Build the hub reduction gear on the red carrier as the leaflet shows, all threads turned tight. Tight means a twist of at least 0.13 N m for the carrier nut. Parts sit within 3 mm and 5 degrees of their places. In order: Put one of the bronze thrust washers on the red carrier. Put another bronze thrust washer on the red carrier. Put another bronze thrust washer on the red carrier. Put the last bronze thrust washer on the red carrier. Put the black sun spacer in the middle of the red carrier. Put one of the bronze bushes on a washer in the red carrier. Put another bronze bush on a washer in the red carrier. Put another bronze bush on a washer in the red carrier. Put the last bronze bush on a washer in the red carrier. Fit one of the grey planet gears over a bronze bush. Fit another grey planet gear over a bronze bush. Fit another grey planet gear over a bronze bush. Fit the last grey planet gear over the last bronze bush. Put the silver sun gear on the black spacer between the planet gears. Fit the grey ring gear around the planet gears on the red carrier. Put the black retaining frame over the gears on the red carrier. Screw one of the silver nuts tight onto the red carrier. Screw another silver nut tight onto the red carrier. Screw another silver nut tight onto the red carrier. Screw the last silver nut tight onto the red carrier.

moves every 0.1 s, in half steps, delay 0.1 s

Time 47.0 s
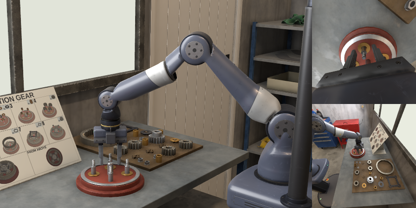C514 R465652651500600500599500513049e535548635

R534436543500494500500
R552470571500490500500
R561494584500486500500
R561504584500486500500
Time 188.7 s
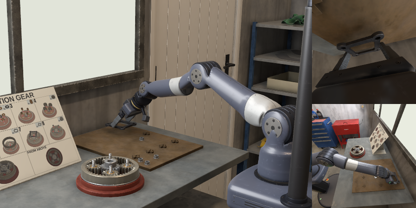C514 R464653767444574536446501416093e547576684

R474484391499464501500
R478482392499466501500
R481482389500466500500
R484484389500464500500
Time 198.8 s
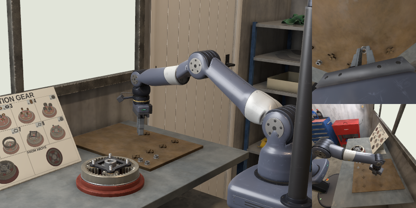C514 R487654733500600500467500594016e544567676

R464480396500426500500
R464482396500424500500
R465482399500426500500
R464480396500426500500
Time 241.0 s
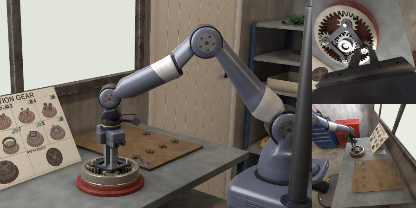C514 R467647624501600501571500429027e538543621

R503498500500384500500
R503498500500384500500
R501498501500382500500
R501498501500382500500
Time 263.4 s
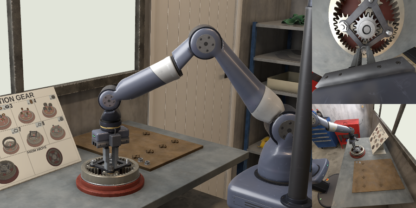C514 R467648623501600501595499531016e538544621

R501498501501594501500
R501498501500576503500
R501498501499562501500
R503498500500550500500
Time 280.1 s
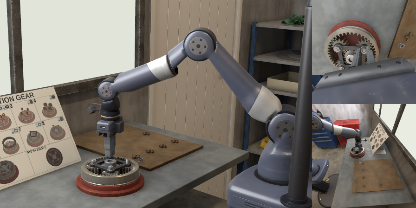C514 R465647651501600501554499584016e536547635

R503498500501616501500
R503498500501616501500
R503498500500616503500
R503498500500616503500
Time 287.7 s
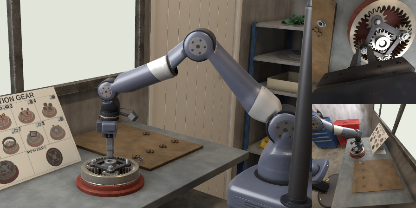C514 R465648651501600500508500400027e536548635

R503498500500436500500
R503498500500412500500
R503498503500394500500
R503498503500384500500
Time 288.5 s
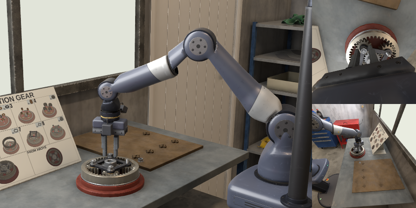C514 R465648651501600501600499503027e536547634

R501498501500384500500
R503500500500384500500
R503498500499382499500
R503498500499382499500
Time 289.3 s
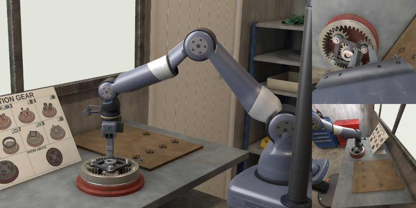C514 R465648651500600501477499597027e536547634

R504498501500384500500
R503498500500384500500
R503498500500384500500
R503498500499384499500
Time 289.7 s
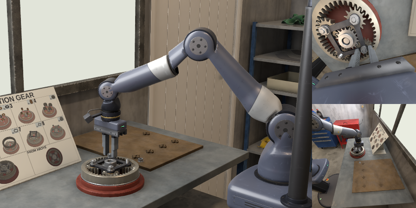C514 R465648651500600501410500544027e536547635

R503498500500384500500
R501498501500382500500
R503498500500390500473
R503498500500432500500
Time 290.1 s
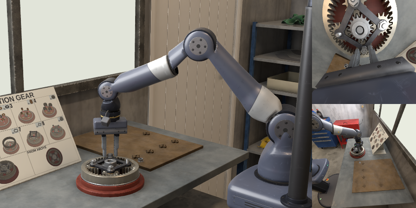C514 R465648651500600500408501460024e536547635

R503498500500476500500
hold
hold
hold
R501496501500548500500
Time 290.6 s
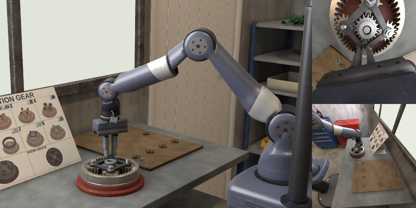C514 R465648651501600500413501451016e536547635

R501498501500598500500
R501498501501616501500
R504498501501614501500
R504498501501616501500
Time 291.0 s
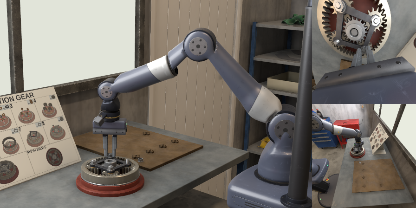C514 R464648651500600501404500528016e536547635

R504498501500614500500
R504498501500614500500
R504498501501616501500
R504498501501614501500
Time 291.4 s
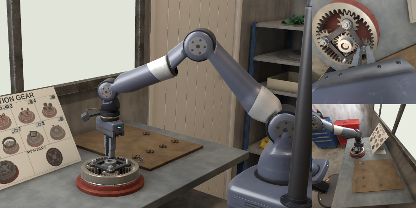C514 R464648651501600501459499591016e536548635

R504498501501616501500
R504498501501614501500
R504498501501614501500
R506498500500614500500
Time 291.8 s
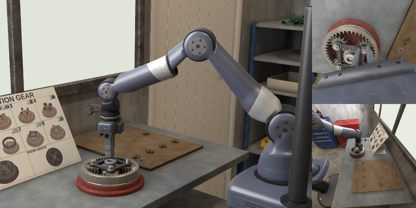C514 R464648651501600501544499590016e536548635

R506498500500614500500
R506498500501614501500
R504498498501616501500
R504498498500616500500
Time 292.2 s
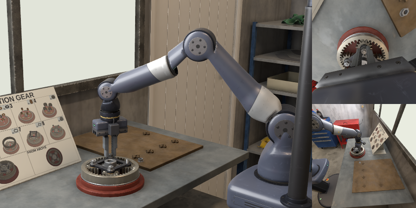C514 R464648651501600501597499524016e536548635

R504498498500614500500
R504498498500614500500
R504498498501616501500
R503498500501616501500
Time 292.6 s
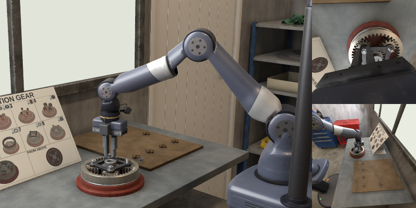C514 R465648651501600501581500441016e536548635

R503498500500614503500
R503498500500614503500
R503498500501606501500
R503496500500568500500
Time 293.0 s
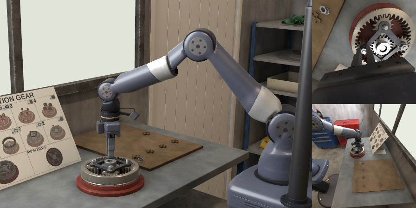C514 R465648651501600501509500400016e536548635

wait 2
R503496500500500500500
hold
R503496500500498500511
R503496500500490500500
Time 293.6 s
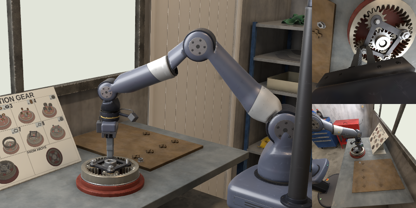C514 R465648651501600500499500400016e536548635

R503498500500476500500
R503500500500456500500
R503498500500436500500
R503498500500412500500
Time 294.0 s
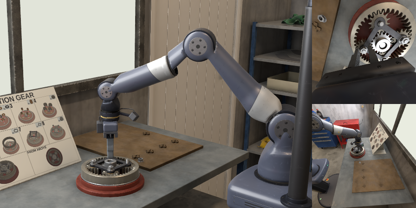C514 R465648651501600501524500403027e536548635

R503498500500394500500
R504498501500386500500
R503498503500384500500
R501498501499384499500
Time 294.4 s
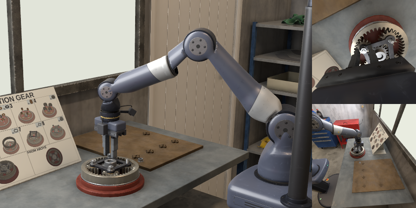C514 R465648651501600501586500449027e536547635

R501498501499382499500
R503498500500384500500
R503498500500384500500
R503498500500384500500
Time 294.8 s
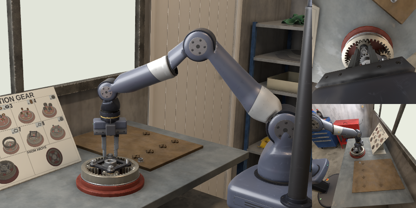C514 R465648651501600501593499536027e536547634

R503498500500384500500
R503498500500382500500
R501498501499384499500
R501498501499384499500
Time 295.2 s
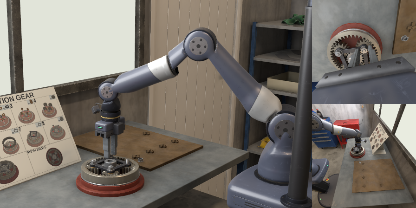C514 R465648651500600501531499595027e536547635

R503498500500384500500
R503498500500384500500
R503498500500382500500
R503498500500384500500
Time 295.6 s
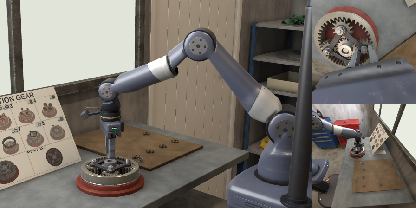C514 R464648651500600501447500585027e536548635

R503498500500384500500
R503498500500384500500
R504498501500384500500
R504498501500382500500
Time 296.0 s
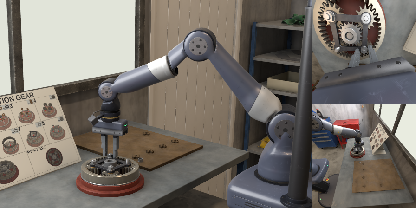C514 R465648651500600501401500512027e536547635

R501498501500392500473
R501498501500432500500
R503498500500478500500
R503498500500496500500
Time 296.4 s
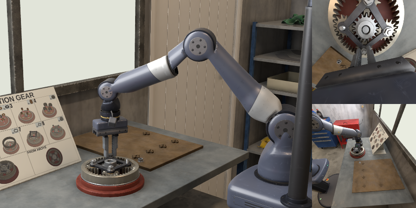C514 R465648651500600501413501451017e536548635

hold
hold
R503498500500548500500
R503498500500594500500
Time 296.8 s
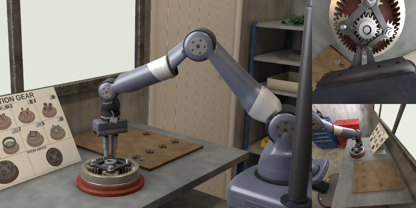C514 R465648651501600500407501463016e536548635

R503498500501610501500
R503498500501608501500
R503498500500612500500
R503498500499610501500
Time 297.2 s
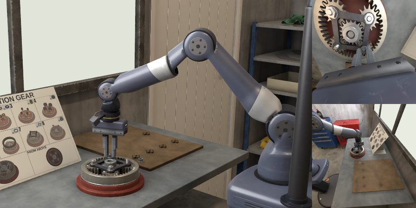C514 R465648651501600501410500545016e536548635

R503498500500610503500
R503498500501612501500
R503498500500610500500
R503498500500612500500
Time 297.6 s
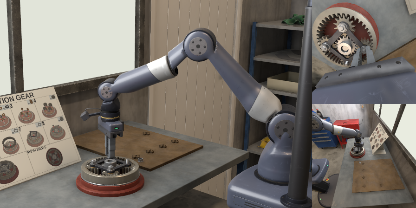C514 R465648651501600501474499596016e536548635

R503498500501612501500
R503498500501612501500
R503498500501612501500
R503498500501610501500
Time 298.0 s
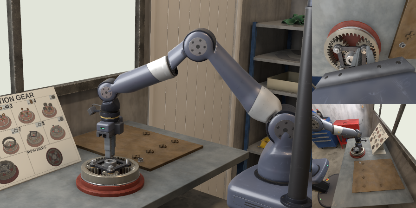C514 R465648651501600501555499584016e535548635

R503498500501610501500
R503498500501612501500
R503498500501610501500
R503498500501608501500
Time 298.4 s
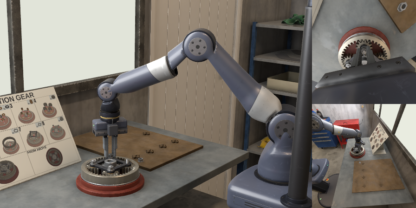C514 R465648651501600501599499515016e535548635

R503498500500592503500
R503498500500574503500
R503498500500562500500
R504498501500550500500
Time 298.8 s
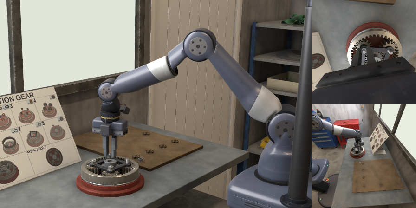C514 R464648651501600501591500459018e535548635

R504498501500528500500
R504498501500512500500
hold
hold
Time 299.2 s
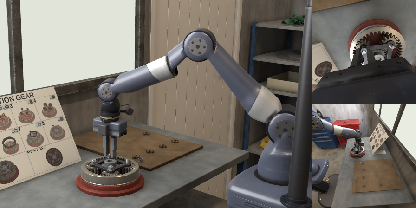C514 R465648651501600501585500448018e536548635

R503498500500502500510
R503498500500502500507
hold
hold
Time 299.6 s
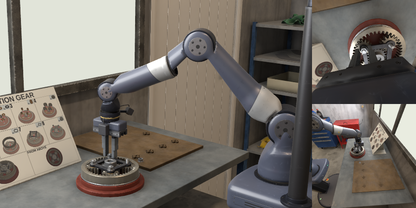C514 R465648651501600501585500447025e535548635

hold
hold
R504476501500498500500
R507458507500492500506
R523466523500470500500
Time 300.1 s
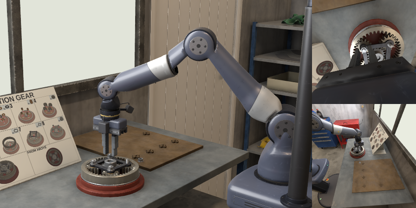C514 R465644652501600501586500449028e537546634

R539490540500444500500
R547506553499430501500
R550514555499424501500
R551518557500422500500
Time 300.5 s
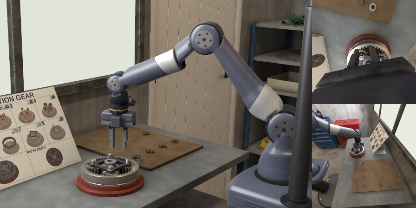C514 R474644662500600501600500496031e542542639

R551518554500422500500
R553518555500420500500
R551518554500422500500
R548520551500428500500
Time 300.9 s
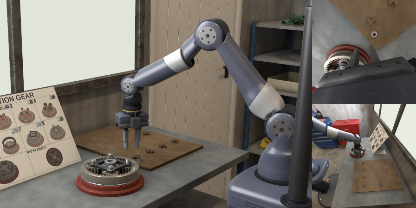C514 R485649674500600500585500553031e547540645

R541522544500440500500
R527528527500462500500
R510530509501484499500
R503520500
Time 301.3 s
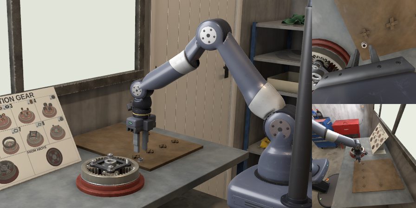C514 R491655680500600500565500576031e547542650

hold
hold
hold
hold
R503516500
